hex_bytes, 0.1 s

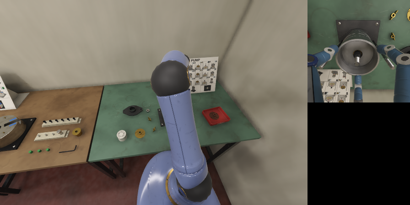R 136 550 522, 0 100 1, -93 0 37, 90, tips 0 -56 147, 46 24 147, -46 24 147. Base. Head -9 49. Camera 1616, 0 75 66, 100 0 0

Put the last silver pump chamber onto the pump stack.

80180180580080080078A800800800800800800800800800800800800800800
